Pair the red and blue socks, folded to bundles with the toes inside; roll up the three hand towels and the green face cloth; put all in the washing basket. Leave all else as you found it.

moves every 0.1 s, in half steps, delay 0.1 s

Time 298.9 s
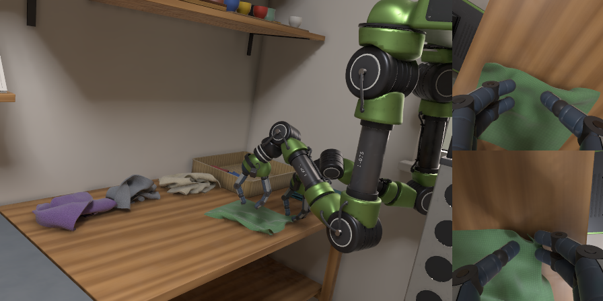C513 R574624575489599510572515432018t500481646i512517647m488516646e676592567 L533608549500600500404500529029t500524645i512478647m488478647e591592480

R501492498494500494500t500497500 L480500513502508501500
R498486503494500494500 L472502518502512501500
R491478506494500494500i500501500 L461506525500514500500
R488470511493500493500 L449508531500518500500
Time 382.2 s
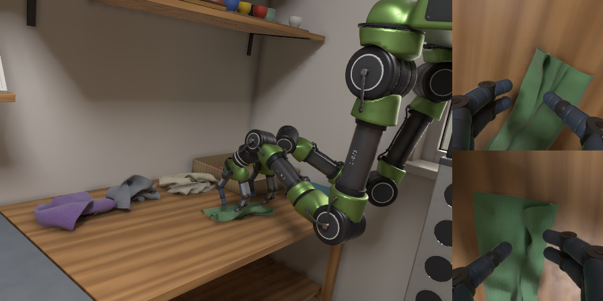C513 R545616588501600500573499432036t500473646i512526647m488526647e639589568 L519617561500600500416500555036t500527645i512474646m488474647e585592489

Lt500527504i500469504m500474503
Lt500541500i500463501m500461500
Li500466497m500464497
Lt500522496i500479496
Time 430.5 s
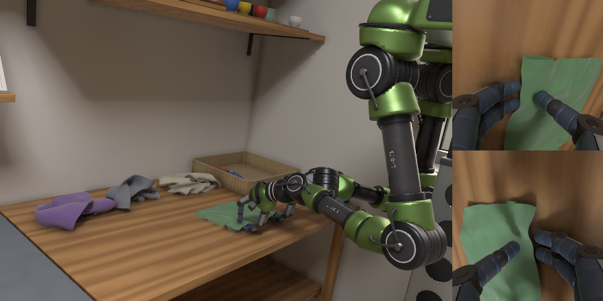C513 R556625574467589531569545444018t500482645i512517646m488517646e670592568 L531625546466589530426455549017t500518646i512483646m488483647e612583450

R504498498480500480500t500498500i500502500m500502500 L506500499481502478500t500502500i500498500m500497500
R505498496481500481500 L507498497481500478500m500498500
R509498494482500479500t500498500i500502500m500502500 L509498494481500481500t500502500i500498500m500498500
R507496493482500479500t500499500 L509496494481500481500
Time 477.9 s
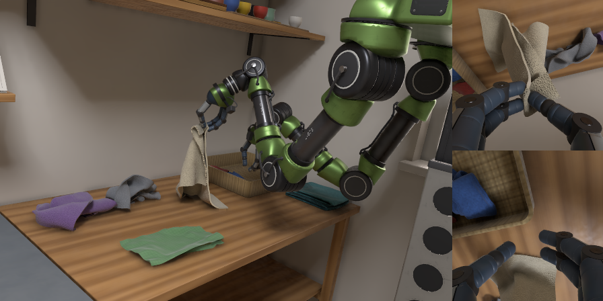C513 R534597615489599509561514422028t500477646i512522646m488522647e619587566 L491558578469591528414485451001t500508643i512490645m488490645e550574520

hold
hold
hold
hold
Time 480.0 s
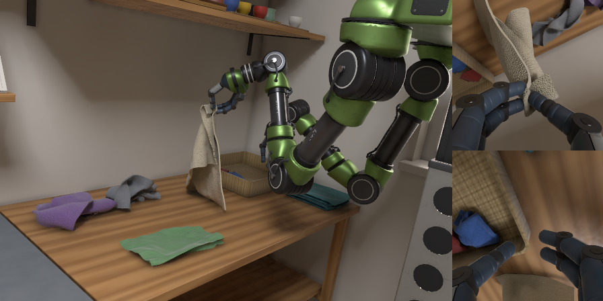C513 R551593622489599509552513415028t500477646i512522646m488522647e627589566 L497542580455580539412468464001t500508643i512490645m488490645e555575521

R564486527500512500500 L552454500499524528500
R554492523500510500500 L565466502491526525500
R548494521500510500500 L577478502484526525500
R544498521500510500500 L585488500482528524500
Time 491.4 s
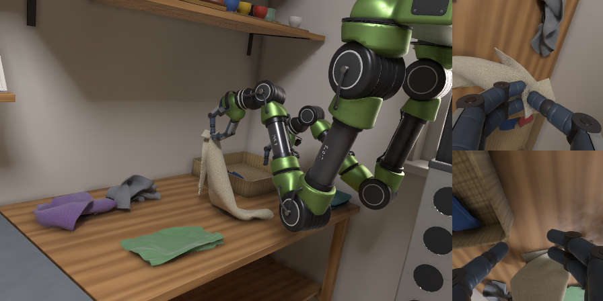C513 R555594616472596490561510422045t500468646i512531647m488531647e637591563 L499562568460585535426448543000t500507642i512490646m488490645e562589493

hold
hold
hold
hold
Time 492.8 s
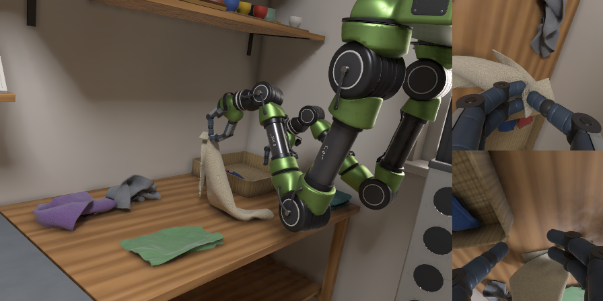C513 R556594616472596490561510422045t500468646i512531647m488531647e637591563 L497564569461585535426448543000t500507642i512490646m488490645e562589492

L494558498498496492500
R502498497 L513560487497496491500
R502498497 L532566476494494491500
L543566470494494491500
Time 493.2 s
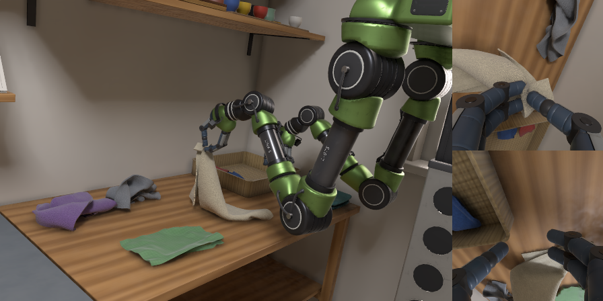C513 R555594616472596490561510422045t500468646i512531647m488531647e637591563 L494574569465588533422453541000t500507642i512490646m488490645e563590489

L548568469495494490500
L551566469495494490500
L551564469495494490500
L553560470495494490500
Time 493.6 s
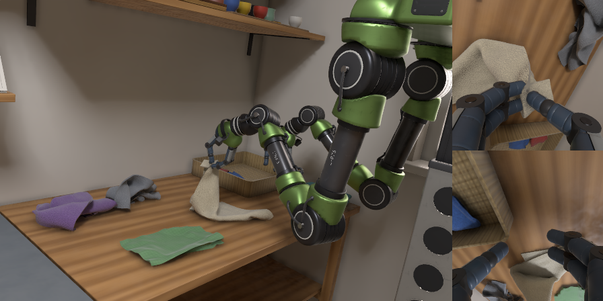C513 R556594616472596490561510422045t500468646i512531647m488531647e637591563 L502586564469591529418459540000t500507642i512490646m488490645e570592480

L552556471495494490500
L552554471493494488500
L552552471493494488500
L553552472493494488500
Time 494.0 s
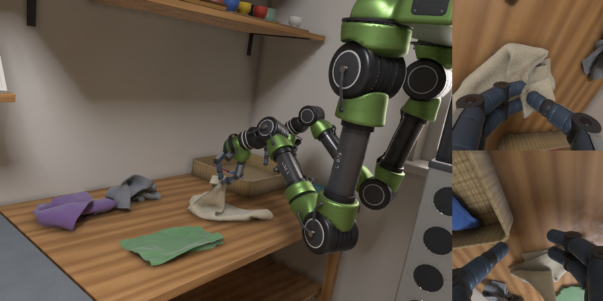C513 R555594616472596490561510422045t500468646i512531647m488531647e637591563 L511596559473593525414465538000t500507642i512490646m488490645e575593472

L554552471493492488500
L554552471495492490500
L557548470494494491500
L561546468492494490500
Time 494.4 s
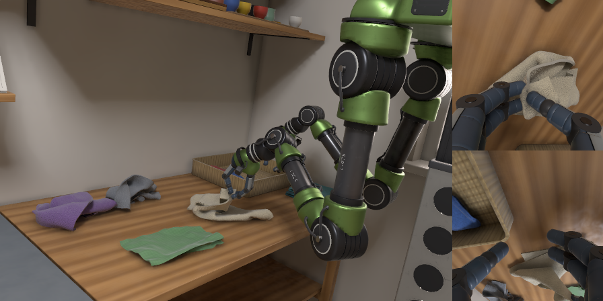C513 R555594616472596490561510422045t500468646i512531647m488531647e637591563 L519604555478595520411472536000t500507642i512490646m488490645e578592464

L565544468492494490500
L564540470494496491500
L546528477495496492500
hold
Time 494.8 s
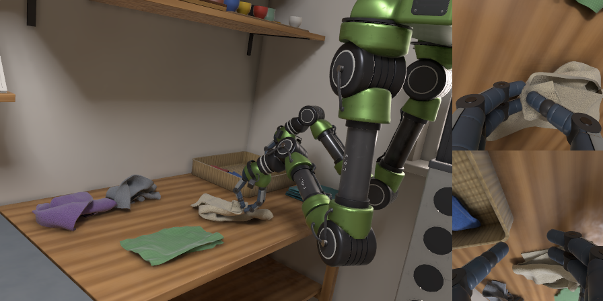C513 R555594616472596490561510422045t500468646i512531647m488531647e637591563 L530613550483597516408478534000t500507642i512490646m488490645e580591457

hold
hold
hold
hold
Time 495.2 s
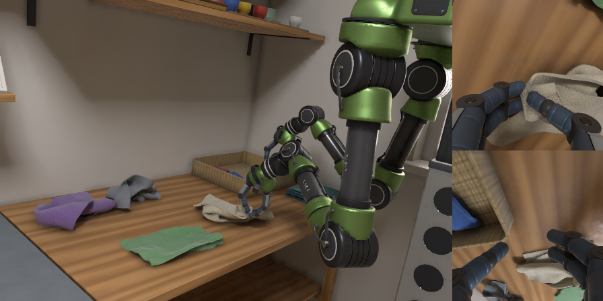C513 R555594616472596490561510422045t500468646i512531647m488531647e637591563 L534615548485598514407481533000t500507642i512490646m488490645e580591455

hold
R472502480502494497500t500501500i500499500m500499500 L503498495502502504500
R443504463503490492500i500499500 L504498491
R418504450505486489500t500505499i500497500m500497500 L506500487504504505500
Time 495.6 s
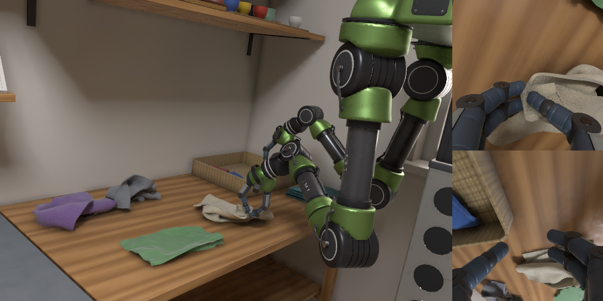C513 R553595615474596490563510423045t500469646i512531647m488531647e636591563 L534615548484598515408480533000t500507642i512490646m488490645e580591455

R413504447505484489500t500502500m500497500 L504500486504504505500
R411504446505484489500t500504499 L504500486504504505500
R414506445505484489500t500501500i500498500m500497500 L506498487504502505500
R416506446505484489500t500503500i500498500 L506498487504502505500
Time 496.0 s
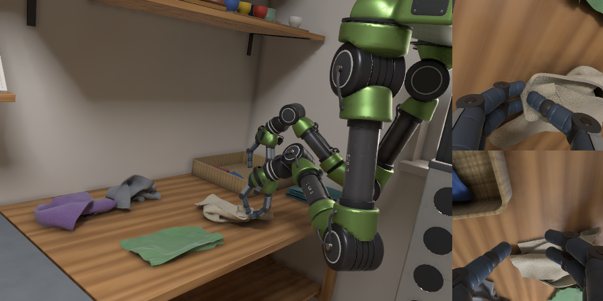C513 R540595607480598491569507428040t500472645i512528647m488528647e627589565 L534615546482597517409477535000t500507642i512490646m488490645e581590450

R419508445505484489500t500500501 L506498487504502505500
R421512445503484488500 L504500486503504507500
R424516444503484488500i500499500 L504500486
R427520446503484488500 L503500488504504505500
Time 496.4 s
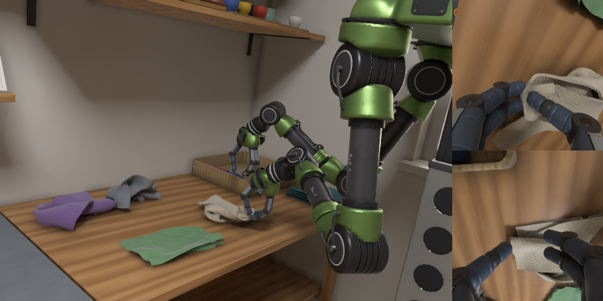C513 R524598597490599492577503436037t500473646i512527647m488526647e615585565 L535615543479596519411473536000t500507642i512490646m488490645e581589446

R430522446503486488500t500501499i500499500m500499500 L503498488504502505500
R431522444503486488500 L502498489504502505500
R431522444502486489500i500499500 L503498488504502505500
R430522446502484489500 L504500491504504505500
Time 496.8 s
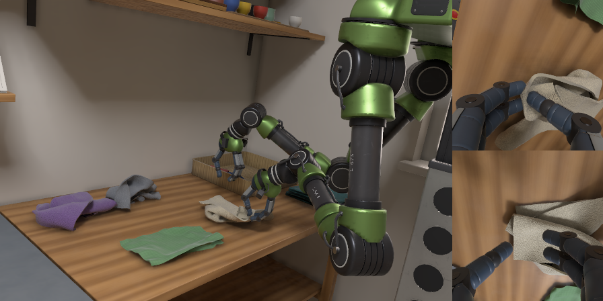C513 R511602587499600494582497443035t500474645i512526646m488526647e605581563 L535615541477595522412470536000t500507642i512490646m488490645e582588442

R435522449504486491500 L504500491
R456514465503490492500 L503500492502502504500
R479506482
hold
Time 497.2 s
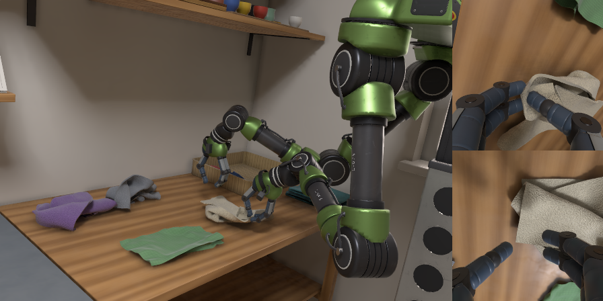C513 R501605580506600495586493450034t500474645i512525646m488525647e595575561 L535615540475594524413467537000t500507642i512490646m488490645e582587438

hold
hold
hold
hold
R503498502
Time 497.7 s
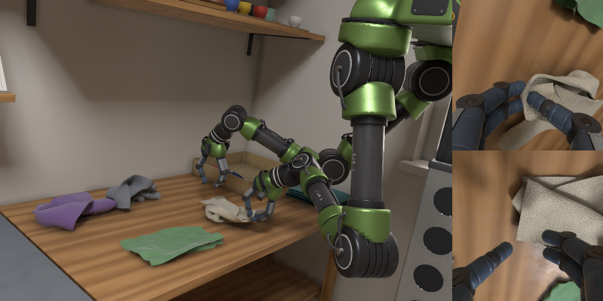C513 R501605579506600495586493450034t500474645i512525646m488525647e594574561 L535615540474594524413467537000t500507642i512490646m488490645e582586438

hold
hold
hold
hold
R501512498496504495500t500498500i500502500m500502500
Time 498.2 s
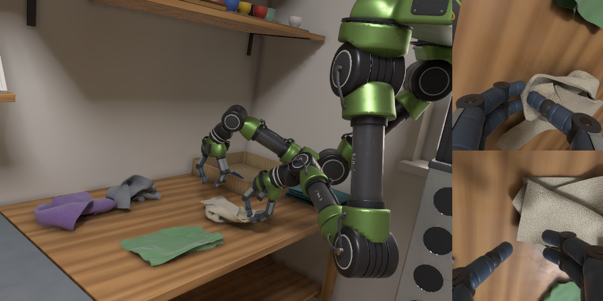C513 R501605580506600495586493450034t500474645i512525646m488525647e594574561 L535615540474594524413467537000t500507642i512490646m488490645e582586437

R499526497492510490500t500496500i500504500m500504500
R497534498490514486500
R497536498489516484500t500496500i500504500m500504500
R497536498489516484500i500503500
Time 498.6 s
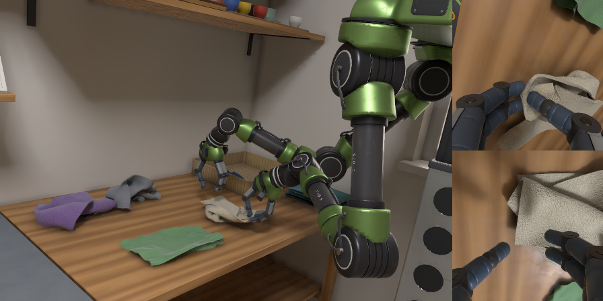C513 R500610579511599490583485446041t500470645i512529647m488529647e592573561 L535615540474594524413467537000t500507642i512490646m488490645e582586438

R498536496489514484500
R499534497491510487500
R502532497492506490500
R504532498494504494500
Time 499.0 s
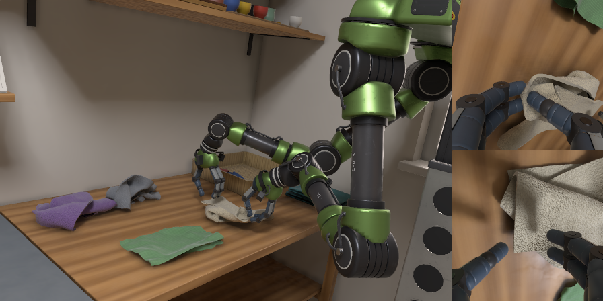C513 R500616578520597483576474441045t500468645i512531647m488531647e587569563 L535615540474594524413467537000t500507642i512490646m488490645e582586438

R504530498494502494500
R504530498496502495500
R503526499496502495500
R506520499t500503500i500497500m500497500
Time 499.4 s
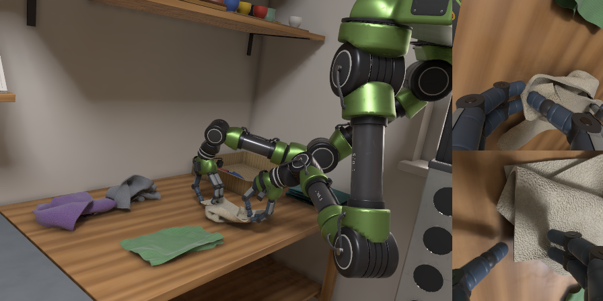C513 R500622578523595480574469440045t500468645i512531647m488531647e586567564 L535615540474594524413467537000t500507642i512490646m488490645e582586437

hold
R506504499t500504500
R504500498t500510498i500492498m500492498
Rt500501500i500499500m500499500
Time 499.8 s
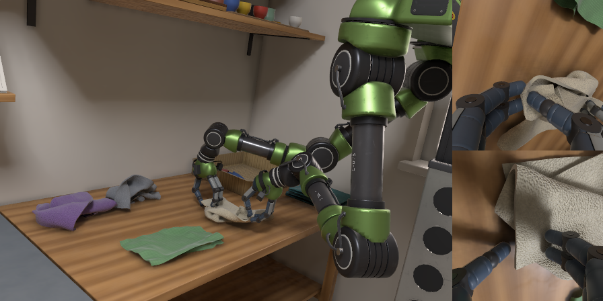C513 R501624578524595479574468440039t500472645i512528646m488528647e585567564 L535615540474594524413467537000t500507642i512490646m488490645e582586437

R504498498t500505499i500495499m500495499
R504498498t500500501i500499501m500498501
R507498497i500499500m500499500
Rt500508498i500494499m500494499
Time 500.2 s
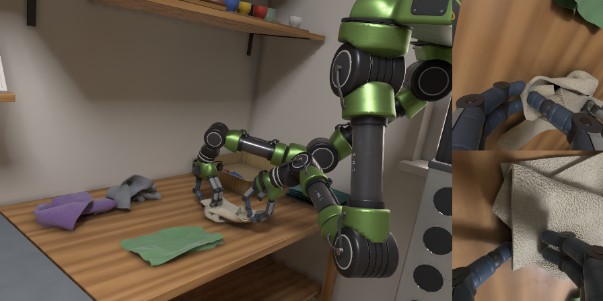C513 R501624577524595479574468440031t500476645i512524646m488524646e586567564 L535615540474594524413467537000t500507642i512490646m488490645e582586437

Rt500504500i500496500m500495500
R504498498t500503501
R504498498t500501502i500497501m500497501
R505498496t500503501i500496501m500496501
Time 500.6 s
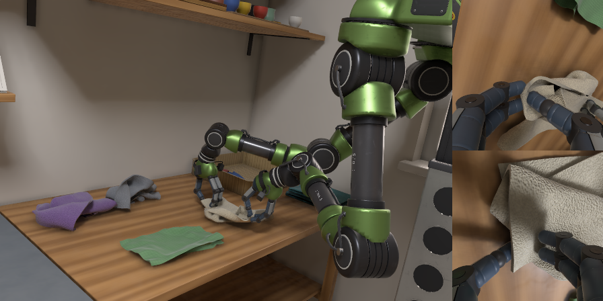C513 R501624577524595479574468440023t500480645i512521646m488520646e586567564 L535615540474594524413467537000t500507642i512490646m488490645e582586437

Rt500505500i500496500m500495500
R504498498t500505500i500495500m500494500
R504498498t500505500i500494500m500494500
R506500499t500504500m500495500
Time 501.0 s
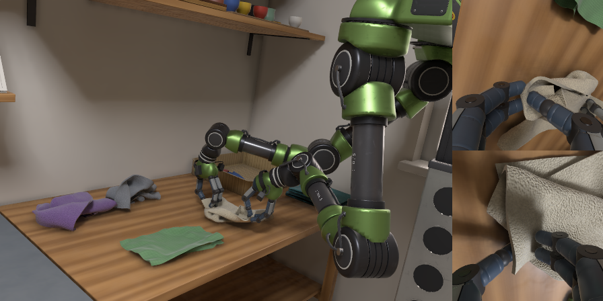C513 R502624577524595479574468440013t500485646i512517647m488515647e587568563 L535615540474594524413467537000t500507642i512490646m488490645e582586437

R506500499i500494500
Rt500508497i500493497m500493497
Rt500514494i500489495m500488495
Rt500515492i500487494m500487494
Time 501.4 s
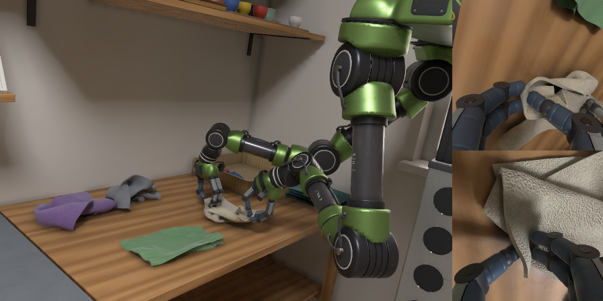C513 R502624576524595479574468440002t500491644i512511646m488509646e587568563 L535615540474594524413467537000t500507642i512490646m488490645e582586437

R503498499t500516491i500486494m500486494
R504498498t500516491
Rm500486494
hold
Rm500486494
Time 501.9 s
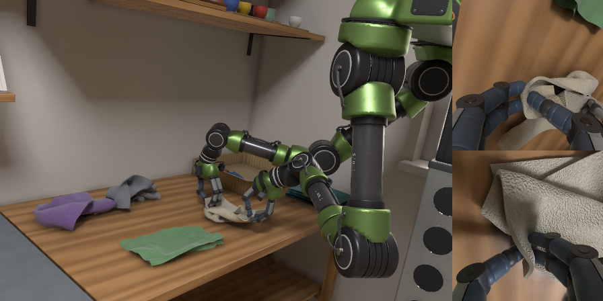C513 R502624576524595479574468440000t500494643i512509645m488508645e587569563 L535615540474594524413467537000t500507642i512490646m488490645e582586438

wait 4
R503494502499500502500 L500496500
R511468509500500514500 L489480502497502501500
R519440519502500527500 L475460505
R528418527502502534500 L467446510497504501500
R534412532502502537500 L464442512498504503500
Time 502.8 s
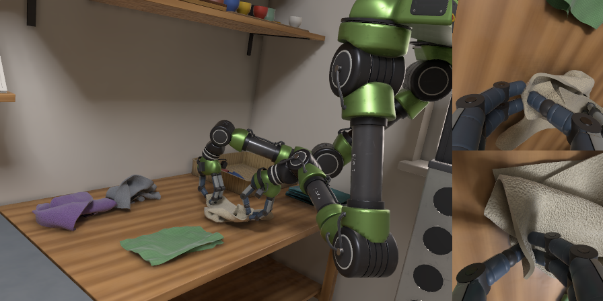C513 R503620577517596479576473440000t500494643i512509645m488508645e592572563 L533613540475594523414467538000t500507642i512490646m488490645e583587440

R538414534503504535500 L461444516501504506500
R542420534503506535500 L458446518503504509500
R546424536504508534500 L457446520505504510500
R548428536504510534500 L457446522505504510500
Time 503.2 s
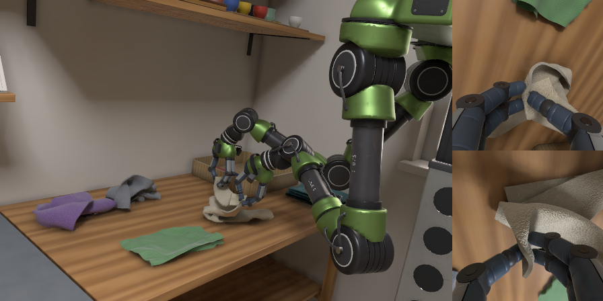C513 R509605583495598481578492438000t500494643i512508645m488508645e603580564 L526603543473593524415465540000t500507642i512490646m488490645e584589447

R549430539504510534500 L458446525507504512500
R549432539504510534500 L457448527507504512500
R549432539504510534500 L458448525507504512500
R547432537504510534500 L456448524508504510500
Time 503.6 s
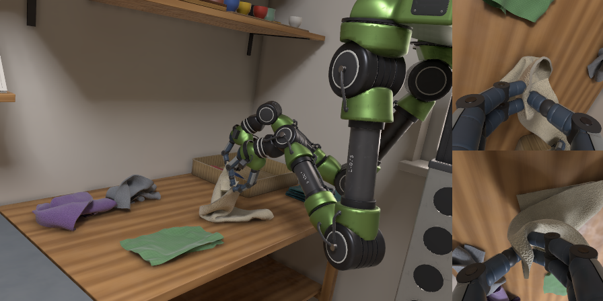C513 R516593590474595485574509434000t500494643i512508645m488508645e614585564 L518594547468591528419459541000t500507642i512490646m488490645e583591455

R544430535504510534500 L456444524508504510500
R538428534506510532500 L457442527507504512500
R526424533505510529500 L457434530507504512500
R514422530505510525500 L460428533507502512500
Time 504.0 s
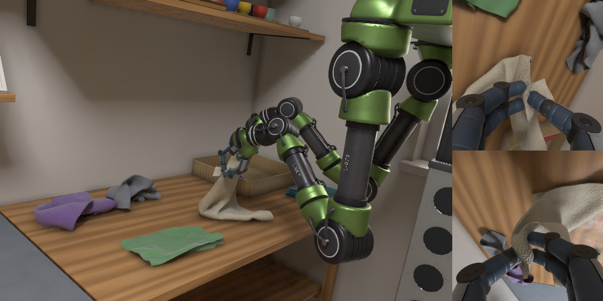C513 R523581596454588489566526430000t500494643i512508645m488508645e623588563 L510585552464587532422452541000t500507642i512490646m488490645e579592464

R501418529508510521500 L461422535509502513500
R493416526509512520500 L462418537509500513500
R491414525509512520500 L462416537510500514500
R491414525508512521500 L462416537511502512500
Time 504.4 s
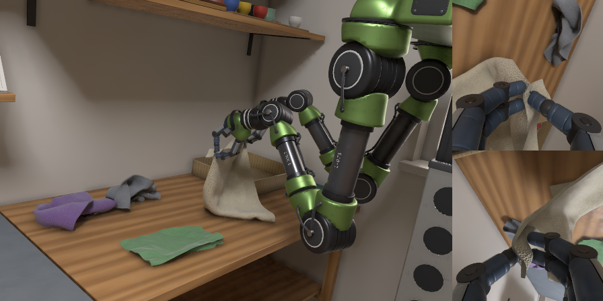C513 R524567602442581496557537427000t500494643i512508645m488508645e622588565 L503572558458583537426445540000t500507642i512490645m488490645e573592475

R491414525508512521500 L462416537511502512500
R491414525509512520500 L462416537509502513500
R491412525509512520500 L462414537509500513500
R490414527508512521500 L462414537509502513500
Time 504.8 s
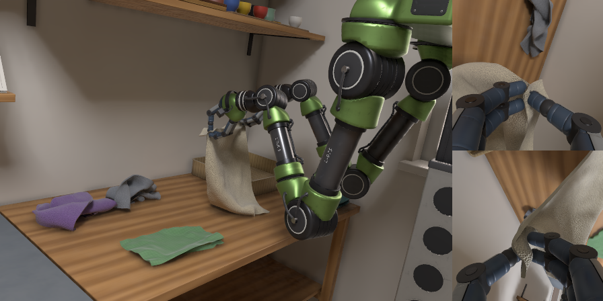C513 R522552607432574504547547425000t500494643i512508645m488507645e617586568 L496557565453578542431438537000t500507643i512490645m488490645e564590488

R490414527508512521500 L462414537511502512500
R491414525508512521500 L462416537511502512500
R491414525509512520500 L460414536510500514500
R490418522509510520500 L464420534509500513500
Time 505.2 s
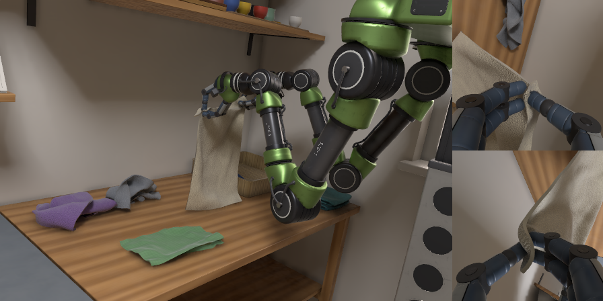C513 R519537612425564512535556425000t500494643i512508645m488507645e611582571 L489543572448572547436431534000t500508643i512490645m488490645e556586500

R495442516506508513500 L476442523
R497470508
hold
L501496498
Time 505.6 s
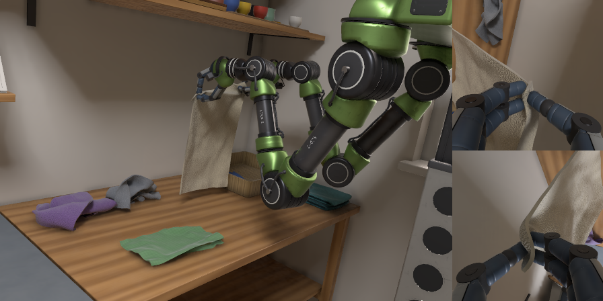C513 R518526615420557518527561425000t500494643i512508645m488507645e606579573 L483532577445567549439427532000t500508643i512490645m488490645e550581508

L501498498502500501500
hold
hold
hold
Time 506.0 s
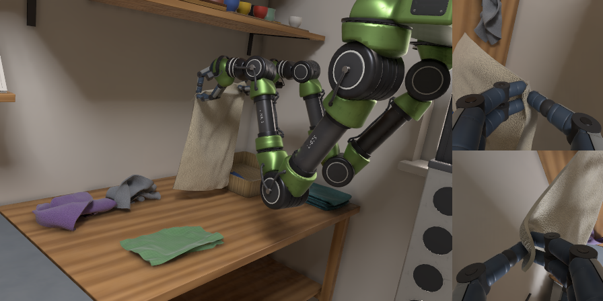C513 R518526615420557519526561425000t500494643i512508645m488507645e606579573 L483532577444567549439427531000t500508643i512490645m488490645e550581507

hold
R504498498
hold
hold
